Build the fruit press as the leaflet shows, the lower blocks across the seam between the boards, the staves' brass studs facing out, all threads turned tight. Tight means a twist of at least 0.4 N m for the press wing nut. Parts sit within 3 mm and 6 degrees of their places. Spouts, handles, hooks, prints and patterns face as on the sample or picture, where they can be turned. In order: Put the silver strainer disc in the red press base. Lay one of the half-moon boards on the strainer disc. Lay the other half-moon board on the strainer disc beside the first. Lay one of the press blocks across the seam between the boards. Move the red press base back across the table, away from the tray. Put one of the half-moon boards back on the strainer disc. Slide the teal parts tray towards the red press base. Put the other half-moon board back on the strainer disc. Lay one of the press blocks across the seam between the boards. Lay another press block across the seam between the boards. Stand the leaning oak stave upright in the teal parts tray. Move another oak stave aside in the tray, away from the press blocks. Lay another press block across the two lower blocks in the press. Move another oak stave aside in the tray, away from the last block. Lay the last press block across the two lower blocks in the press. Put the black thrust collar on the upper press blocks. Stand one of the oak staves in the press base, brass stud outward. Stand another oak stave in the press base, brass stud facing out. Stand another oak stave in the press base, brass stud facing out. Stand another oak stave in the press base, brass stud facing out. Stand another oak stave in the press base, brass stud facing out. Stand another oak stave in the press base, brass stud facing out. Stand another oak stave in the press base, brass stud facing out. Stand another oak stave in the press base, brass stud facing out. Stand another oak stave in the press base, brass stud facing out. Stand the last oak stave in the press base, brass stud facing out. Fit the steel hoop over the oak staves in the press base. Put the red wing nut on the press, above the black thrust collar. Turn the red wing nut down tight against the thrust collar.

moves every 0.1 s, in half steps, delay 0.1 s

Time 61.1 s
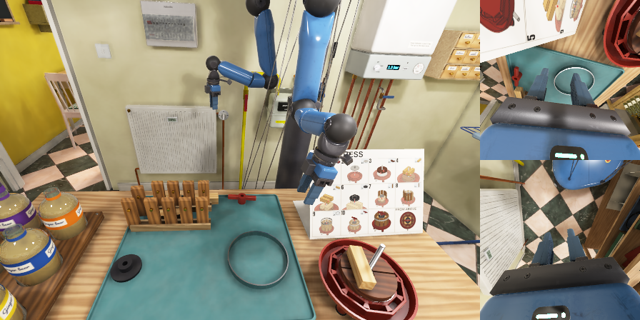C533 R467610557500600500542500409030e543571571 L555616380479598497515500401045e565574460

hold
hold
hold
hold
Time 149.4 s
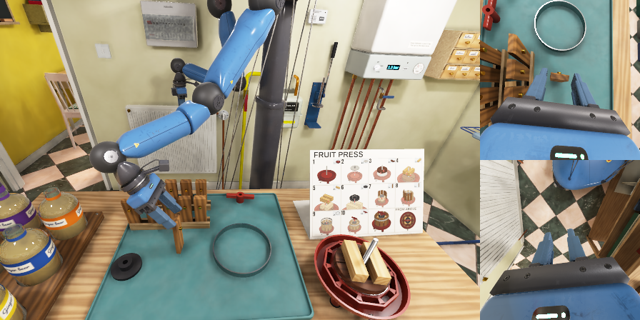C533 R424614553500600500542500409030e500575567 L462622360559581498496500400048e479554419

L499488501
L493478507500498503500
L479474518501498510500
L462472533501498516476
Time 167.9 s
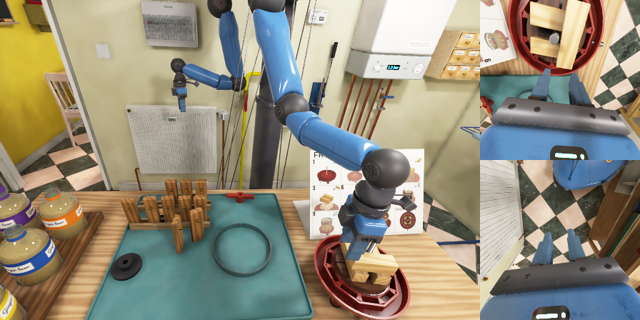C533 R424614553500600500542500409030e500575567 L570616336501600499491499400031e542557410

L395482532501494501500
L391484533501496501500
L390486534501494501500
L388488536500494503500
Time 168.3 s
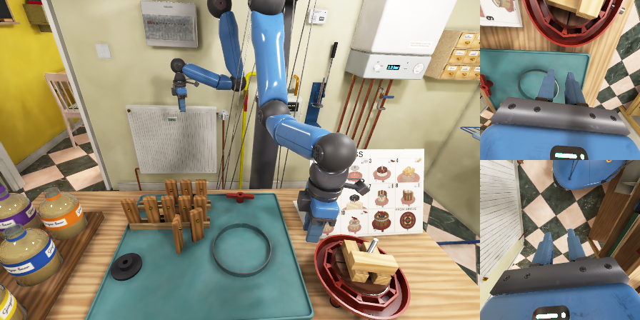C533 R424614553500600500542500409030e500575567 L547612343501600500495500400024e531566419

L388490536499494501500
L390496540500492500500
L393500543501492501500
L393506543501494501500
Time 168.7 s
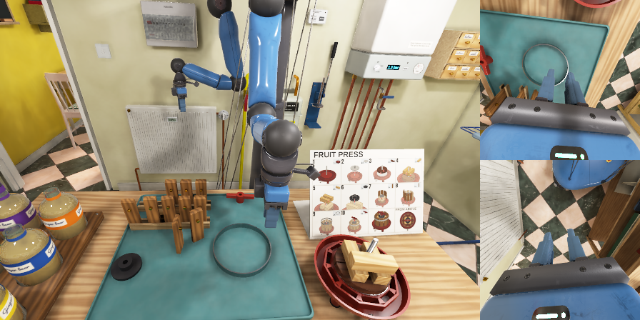C533 R424614553500600500542500409030e500575567 L522611351501600499501499400024e522571428

L393510543501494501500
L391510539501494501500
L390510537501494501500
L388508536500494503500
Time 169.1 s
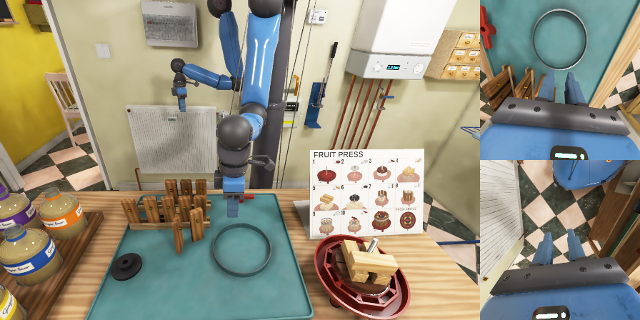C533 R424614553500600500542500409030e500575567 L498612360501600500505500400024e515574435

L388508536500494503500
L390508537500494500500
L391510539500496500500
L391512539
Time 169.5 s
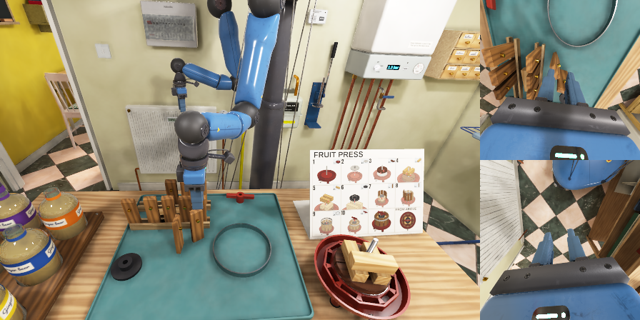C533 R424614553500600500542500409030e500575567 L474614368501600500510499400024e508574438

L390510537500498503500
L394510536
L403512536
L417510530
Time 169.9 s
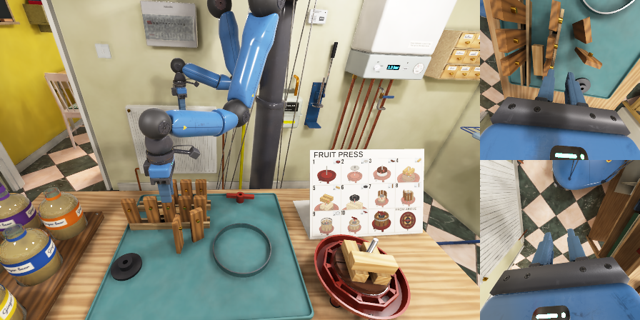C533 R424614553500600500542500409030e500575567 L450617376500600500511499401024e500572438

L434510524
L456508516
L477508509
L489504503
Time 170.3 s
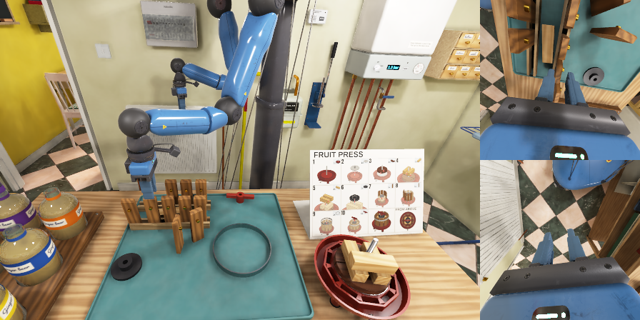C533 R423614553500600500542500409030e500575567 L437619380500600499511499401024e493570437

L496502501
hold
hold
hold
L500516500
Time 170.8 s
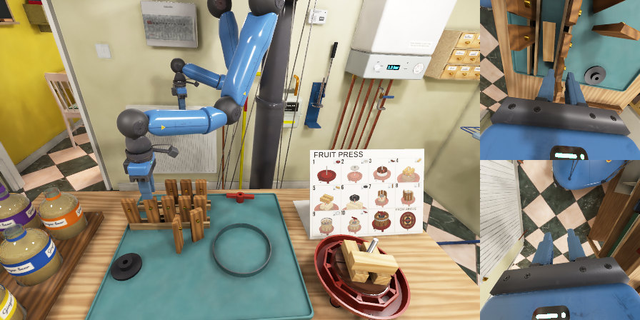C533 R424614553500600500542500409030e500575567 L436620381500600500511500401024e493570437

L500532500500498500500
L503532500
L501522499
L500510500
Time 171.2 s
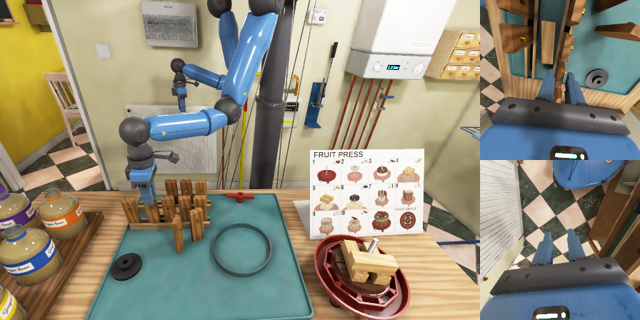C533 R424614553500600500542500409030e500575567 L437626381500600500512500401024e493570437

hold
hold
L501500501500500500476
hold
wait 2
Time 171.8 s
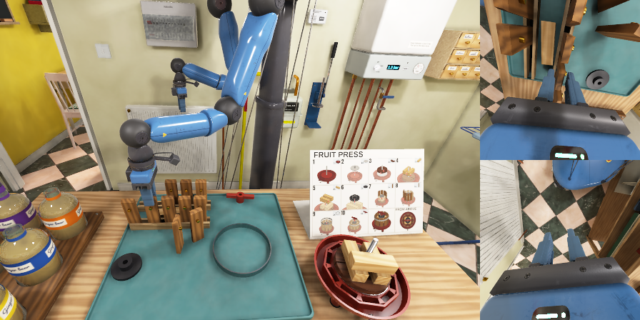C533 R424614553500600500542500409030e500575567 L437626381500600500512500401024e493570437

hold
hold
hold
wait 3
L500484500
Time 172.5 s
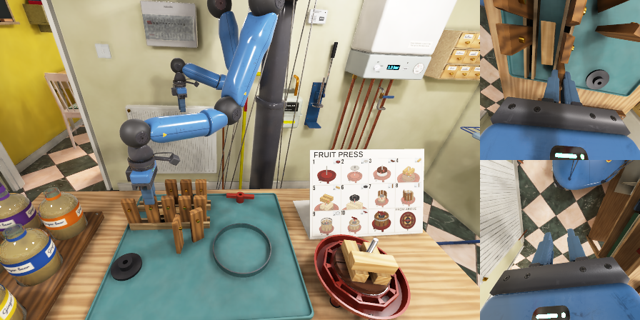C533 R424614553500600500542500409030e500575567 L437626381500600500512500401011e493570437

L500470500
L500464500
L500464497
L503466486
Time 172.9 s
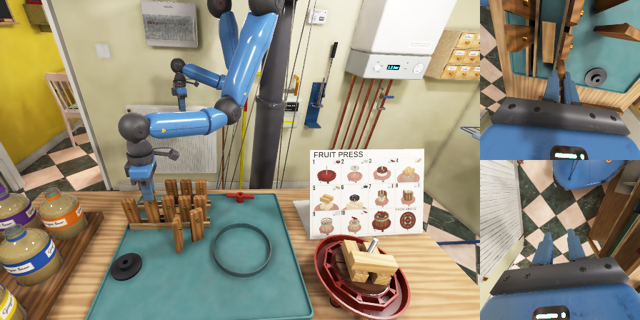C533 R424614553500600500542500409030e500575567 L437621381500600500512500401011e493570437

L506468472500498500500
L513466453501490499500
L521464433500482500500
L536470421500474500500
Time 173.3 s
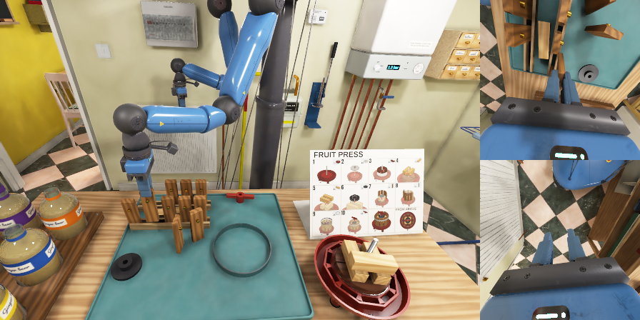C533 R424614553500600500542500409030e500575567 L438614375500600500515500401011e491568433

L552480414500468500500
L560492414500466500500
L563504419499466499500
L565514440499470499500
